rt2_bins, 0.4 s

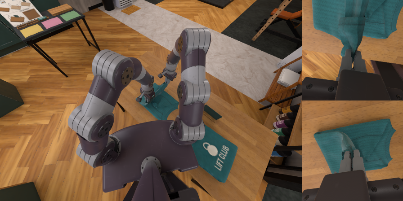R 467 -249 206, 0 0 -100, -83 -55 0, 7. L 344 -63 206, -1 1 -100, -83 -55 0, 8. Base. Camera 5 -15 862, 44 -10 -89, -21 -98 0

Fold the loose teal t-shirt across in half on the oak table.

0 119 119 108 128 127 129 234 119 120 108 128 127 129 233 128 128 128
